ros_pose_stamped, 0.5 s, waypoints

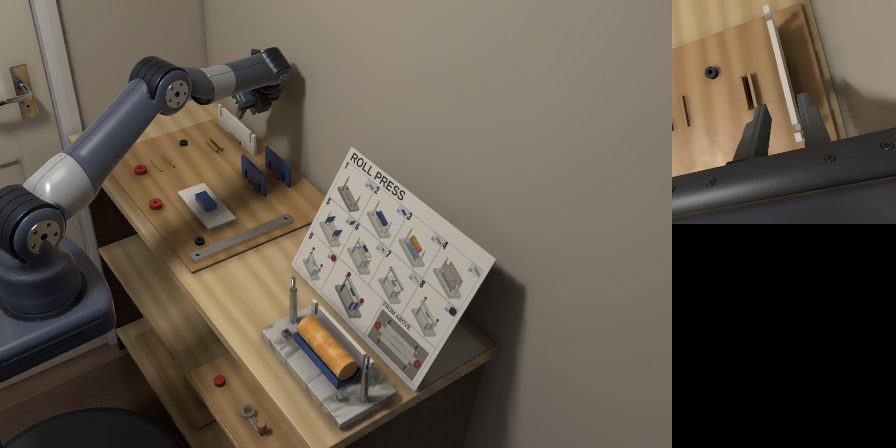R 712 284 128, 2 56 -83, 100 -4 -1, 30. Base. Camera -165 -1126 1122, 50 59 -63, 78 -62 4
pose: {position: {x: 0.7123, y: 0.2835, z: 0.1283}, orientation: {x: -0.689, y: -0.662, z: -0.211, w: 0.207}}
gripper: {position: 0.0302}
base: {forward: 0.0000, left: 0.0000, turn_left: 0.000}

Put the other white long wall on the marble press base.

pose: {position: {x: 0.7154, y: 0.3167, z: 0.0764}, orientation: {x: -0.689, y: -0.659, z: -0.218, w: 0.210}}
